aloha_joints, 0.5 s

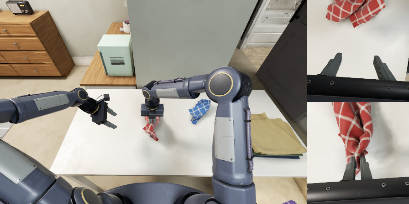R joints -15 55 16 85 -34 60 50, 475 6 930, -8 0 -100, -1 -100 0, 10. L joints 44 36 41 104 -18 45 -78, 463 207 963, 8 -49 -87, -99 -17 0, 69. Torso joints 566. Base. Head 0 49. Camera 52 1 1577, 66 0 -75, 0 -100 0
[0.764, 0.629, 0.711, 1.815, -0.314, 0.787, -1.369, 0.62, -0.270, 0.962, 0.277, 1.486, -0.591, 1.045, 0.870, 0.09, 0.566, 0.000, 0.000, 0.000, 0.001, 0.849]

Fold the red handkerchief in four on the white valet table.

[0.764, 0.628, 0.711, 1.815, -0.314, 0.787, -1.368, 0.62, -0.288, 0.929, 0.276, 1.682, -0.629, 0.919, 0.991, 0.05, 0.566, 0.000, 0.000, 0.000, 0.000, 0.849]
